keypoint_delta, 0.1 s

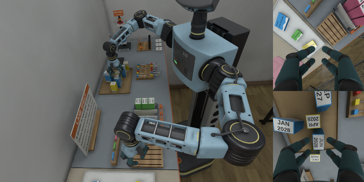R -238 734 951, 0 100 0, 98 0 -18, 41, tips 19 -28 130, 19 28 131, -19 29 131, -19 -29 131. L -77 639 279, 0 100 0, 75 0 66, 17, tips 19 16 131, 19 -16 131, -19 -17 131, -19 16 131. Base. Camera 1656, -8 70 71, 99 12 0

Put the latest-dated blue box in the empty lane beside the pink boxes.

R500505499495499501504499499t500501500i500500500m500500500r500501500 L500500500503500503496500497t500500500i500500500m500501500r500499500 B500500500
